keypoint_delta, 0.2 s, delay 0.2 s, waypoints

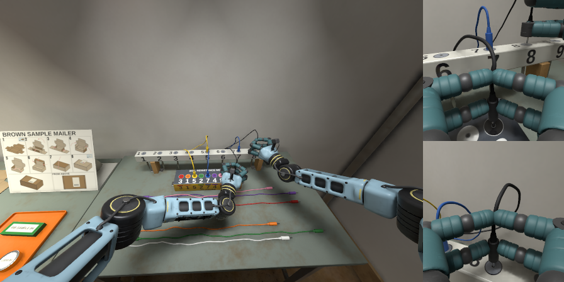R 214 414 570, -40 -3 91, 92 0 40, 0, tips 19 -5 108, 19 7 108, -19 11 107, -19 -11 107. L 116 484 472, 34 -1 94, 94 3 -34, 0, tips 19 5 108, 19 -7 108, -19 -11 107, -19 10 107. Base. Camera 1393, 0 59 81, 100 0 0

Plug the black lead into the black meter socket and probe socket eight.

R499506500496500499504500502t500508494i500488490m500490493r500510493 L498506501504499498504500498t500492494i500512490m500511493r500490493 B501500500
